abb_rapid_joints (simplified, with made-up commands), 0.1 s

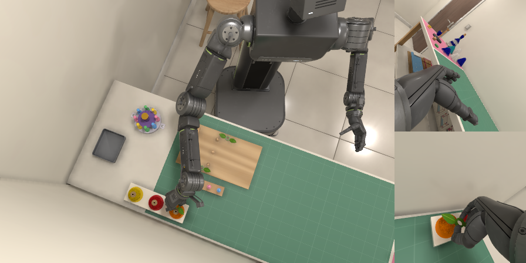R joints 48 28 -26 61 8 -76 76, 679 -385 94, 21 12 -97, 45 -89 -1, 7, tips 14 25 91, 15 52 92, 5 37 58, -8 35 52, -18 33 47. L joints -40 29 9 109 25 22 101, 382 333 77, 77 -64 10, -64 -76 8, 81, tips 13 10 103, 18 -89 104, 3 -89 105, -11 -90 102, -24 -88 86. Torso joints 720. Base. Camera 647 -285 1384, -21 -2 -98, -4 100 -2
T_ROB_R: MoveAbsJ [48.2,27.8,-26.3,61.1,7.8,-76.0,75.7], v10, fine, tool0;
T_ROB_R: g_MoveTo 7.4;
T_ROB_R: Set_thumb [14.3,24.5,90.5];
T_ROB_R: Set_index [14.8,52.3,91.7];
T_ROB_R: Set_middle [5.3,36.6,58.4];
T_ROB_R: Set_ring [-8.2,34.7,51.8];
T_ROB_R: Set_little [-18.4,33.1,47.4];
T_ROB_L: MoveAbsJ [-40.3,28.5,9.1,108.5,25.3,22.1,100.9], v10, fine, tool0;
T_ROB_L: g_MoveTo 80.6;
T_ROB_L: Set_thumb [12.6,10.3,103.3];
T_ROB_L: Set_index [17.8,-89.0,104.3];
T_ROB_L: Set_middle [3.3,-89.5,105.3];
T_ROB_L: Set_ring [-10.6,-90.1,102.1];
T_ROB_L: Set_little [-23.6,-87.9,85.7];
Set_torso [720.0];
Set_base [0.0,0.0,0.0];

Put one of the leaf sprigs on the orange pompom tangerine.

T_ROB_R: MoveAbsJ [54.3,22.5,-27.6,46.4,2.2,-72.6,81.7], v600, fine, tool0;
T_ROB_R: g_MoveTo 6.3;
T_ROB_R: Set_thumb [14.4,25.0,90.7];
T_ROB_R: Set_index [14.9,51.1,91.3];
T_ROB_R: Set_middle [5.3,36.7,58.6];
T_ROB_R: Set_little [-18.2,33.1,47.6];
T_ROB_L: MoveAbsJ [-40.4,28.5,9.1,108.5,25.3,22.1,100.9], v10, fine, tool0;
